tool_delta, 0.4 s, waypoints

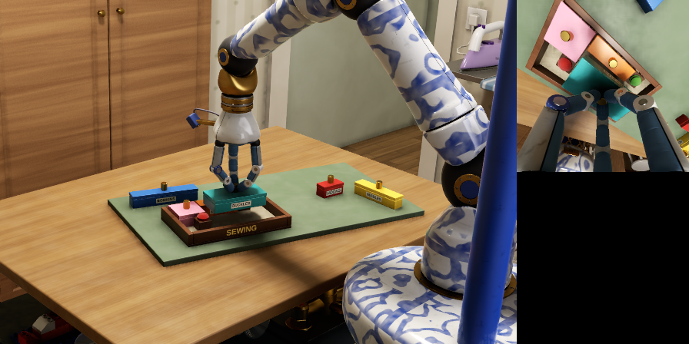R -16 627 1527, 2 100 -3, 79 0 62, 7, tips 0 -12 145, 10 5 145, -10 5 145. Base. Camera 720, 2 37 93, 100 -4 0

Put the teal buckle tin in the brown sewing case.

R500499506500500500493t501513493i485491490m519488486 B500500500
